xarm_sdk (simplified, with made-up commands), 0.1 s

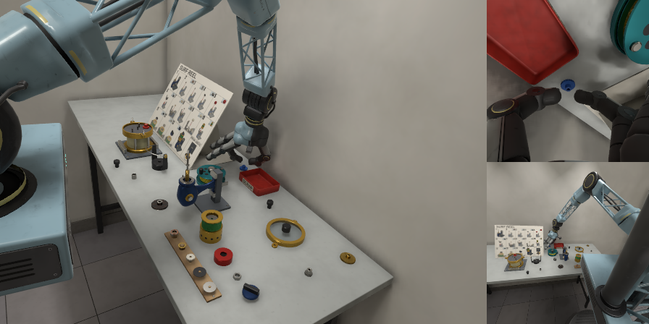R 723 446 37, 7 26 -96, -85 53 8, 19, tips 0 -22 158, 30 125 157, 0 20 160, -30 125 157. Camera 199 -487 603, 43 77 -47, 90 -43 11
arm.set_servo_cartesian([722.8, 446.4, 37.1, 175.2, 15.0, -123.1])
arm.set_gripper_position(106)
arm.move_thumb(0.0, -22.4, 158.0)
arm.move_index(30.3, 124.5, 156.8)
arm.move_middle(0.0, 19.9, 160.2)
arm.move_ring(-30.3, 124.7, 157.0)

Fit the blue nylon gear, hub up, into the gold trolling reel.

arm.set_servo_cartesian([723.4, 448.5, 33.9, 175.2, 15.0, -123.1])
arm.set_gripper_position(107)
arm.move_thumb(0.0, -22.9, 158.0)
arm.move_index(30.3, 124.2, 157.1)
arm.move_middle(0.0, 19.6, 160.2)
arm.move_ring(-30.3, 124.7, 157.2)
